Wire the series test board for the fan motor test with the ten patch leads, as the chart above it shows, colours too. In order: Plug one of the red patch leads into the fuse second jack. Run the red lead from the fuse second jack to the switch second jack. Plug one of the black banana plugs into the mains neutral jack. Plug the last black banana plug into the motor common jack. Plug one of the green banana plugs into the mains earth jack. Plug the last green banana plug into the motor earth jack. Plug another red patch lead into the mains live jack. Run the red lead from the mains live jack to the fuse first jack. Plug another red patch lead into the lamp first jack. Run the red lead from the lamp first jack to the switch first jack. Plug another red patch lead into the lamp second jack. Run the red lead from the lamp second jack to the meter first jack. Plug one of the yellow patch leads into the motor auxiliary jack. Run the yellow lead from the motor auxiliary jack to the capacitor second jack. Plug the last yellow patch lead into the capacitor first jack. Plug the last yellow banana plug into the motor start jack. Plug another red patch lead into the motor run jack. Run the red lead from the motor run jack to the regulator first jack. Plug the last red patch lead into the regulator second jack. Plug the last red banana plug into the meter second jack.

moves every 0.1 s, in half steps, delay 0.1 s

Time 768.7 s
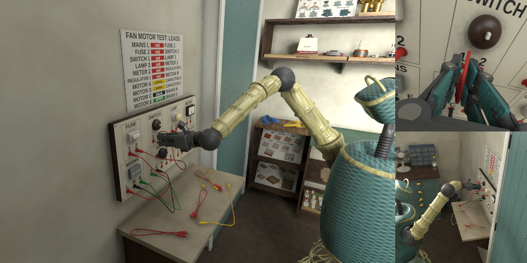C520 R465598488415522547549502587010e600536528

R490498507
R489500506
R490498505e493508507
Re495506509
R494500503
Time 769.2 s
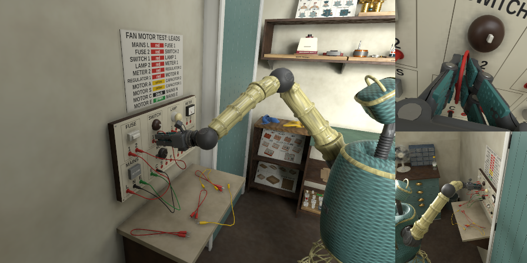C520 R462598489415523548549502587010e599537529

hold
hold
hold
R496500502505500510500
R496502502508500518500
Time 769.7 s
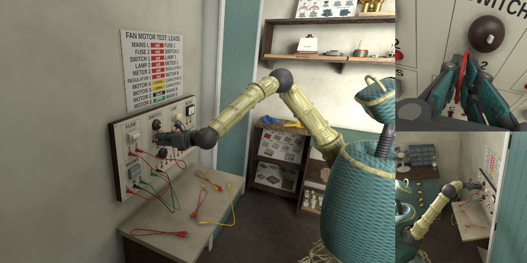C520 R462598489415522548549502587010e598537529

R494502500512500522500
R497500500512500519500
R493500502507500513500
R490500505
R485498508
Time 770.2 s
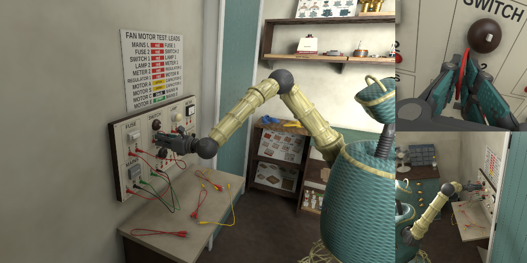C520 R462598489413506549549502587010e597538524

R479498511
R475500512e487512507
R472502515e486514509
R468502517e486514506
R468502517
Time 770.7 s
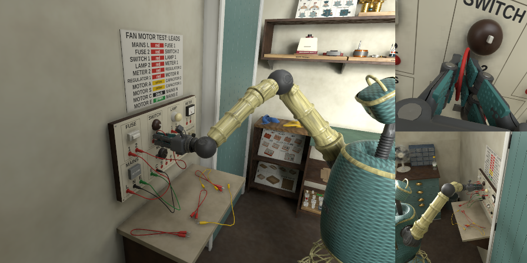C520 R460598490413507549549502587011e596539524

hold
R480502509
R496502502
R506502497500500503513
R507500496
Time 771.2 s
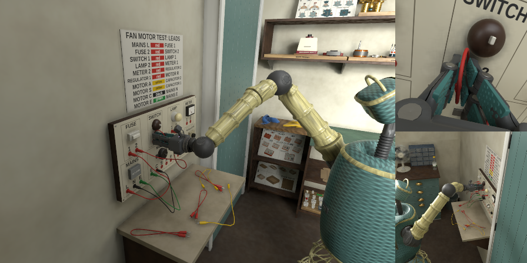C520 R459598491413506549549503587010e596539525

hold
hold
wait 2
R501500499
hold
hold
